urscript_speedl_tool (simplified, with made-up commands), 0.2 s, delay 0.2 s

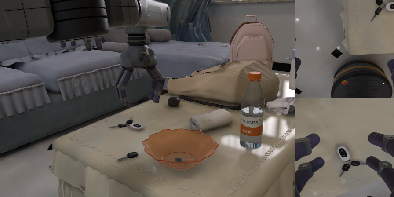R -40 302 918, -1 100 -1, -93 -1 -37, 76, tips 22 -48 176, 22 47 176, -22 47 176, -22 -47 176. L -255 135 1083, 0 100 0, 70 0 -72, 151, tips 22 88 176, 22 -88 176, -22 -88 176, -22 88 176. Camera 439, -2 31 95, 100 5 0

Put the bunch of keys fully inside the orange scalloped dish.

right: speedl(in_tool([-0.112, -0.022, 0.134, 0.04, 0.00, -0.69]), a=5)
right: rq_move(127)
right: set_thumb([0.000, 0.000, 0.000])
right: set_index([0.000, 0.000, 0.000])
right: set_middle([0.000, 0.000, 0.000])
right: set_ring([0.000, 0.000, 0.000])
left: speedl(in_tool([0.000, 0.000, 0.000, 0.00, 0.00, 0.00]), a=5)
left: rq_move(0)
left: set_thumb([0.000, 0.000, 0.000])
left: set_index([0.000, 0.000, 0.000])
left: set_middle([0.000, 0.000, 0.000])
left: set_ring([0.000, 0.000, 0.000])
